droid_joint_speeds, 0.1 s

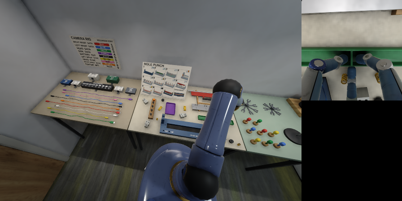R joints 12 59 -31 88 39 45 62, 500 -281 19, -1 0 -100, -51 -86 0, 18, tips 0 -17 147, 15 9 146, -15 9 146. Torso joints 572. Base. Camera 14 164 790, 61 11 -79, 18 -98 0

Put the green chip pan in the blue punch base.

[0.00, 0.00, 0.00, 0.00, 0.00, 0.00, 0.00, 0.94, 0.000, 0.013, 0.000, -0.010, -0.010, 0.000, 0.010, -0.005, 0.000, 0.000, 0.000, 0.000, 0.00]
